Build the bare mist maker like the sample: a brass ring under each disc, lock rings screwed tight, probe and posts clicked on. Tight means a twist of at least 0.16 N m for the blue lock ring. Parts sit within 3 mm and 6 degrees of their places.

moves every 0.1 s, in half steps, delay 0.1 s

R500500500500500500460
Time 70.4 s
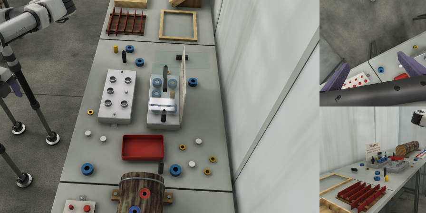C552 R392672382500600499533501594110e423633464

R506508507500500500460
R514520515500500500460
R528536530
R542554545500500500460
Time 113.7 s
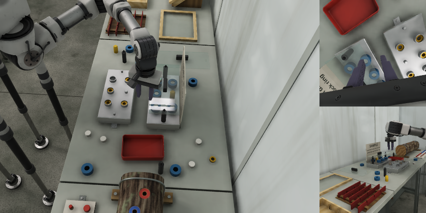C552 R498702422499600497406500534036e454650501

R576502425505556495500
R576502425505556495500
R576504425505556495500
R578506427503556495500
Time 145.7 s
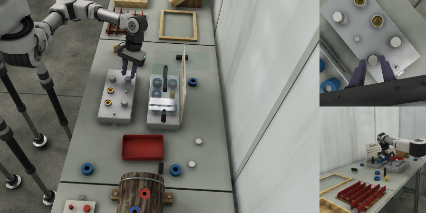C552 R475720469483593469413500549032e408678530

R500472500
R500486500
hold
hold
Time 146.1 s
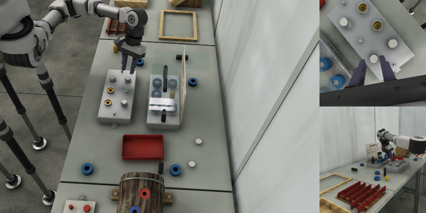C552 R475714469483593469413500549032e408675530

R500500500
B500499500
B496494500
B490485500
B485477499
B483475499
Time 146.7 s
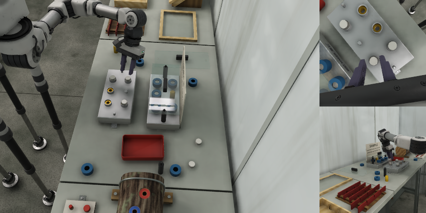C552 R473714468482593468413500549032e406675528

B486480500
B493489500
hold
R502502501500500500500
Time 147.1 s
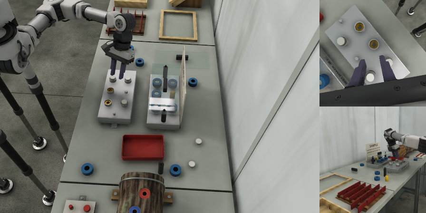C552 R464713461483593469413500549032e397675522

hold
hold
hold
hold
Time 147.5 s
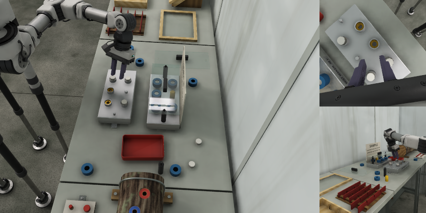C552 R465714461483593469413501549032e398675522

R514498488502500500504
R528492472505500497500
R548488453511500493500
R563486441515500492500
